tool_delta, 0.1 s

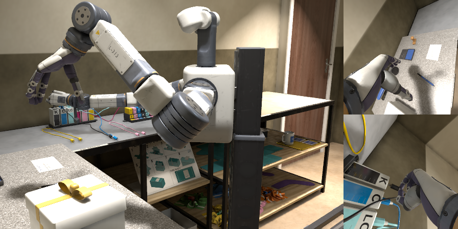R -645 306 1723, -53 6 85, -84 -16 -52, 0, tips 17 38 106, 19 53 108, 6 45 63, -10 43 56, -22 42 51. L -290 143 818, 0 100 0, 99 0 -11, 96, tips 15 12 123, 21 -106 124, 4 -106 125, -13 -107 122, -28 -104 102. Base. Camera 458, 0 22 98, 100 0 0

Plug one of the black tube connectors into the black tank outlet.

R504499500500496497500t502507496i501493496m500500500r500499501l500500500 L500500500 B500500500
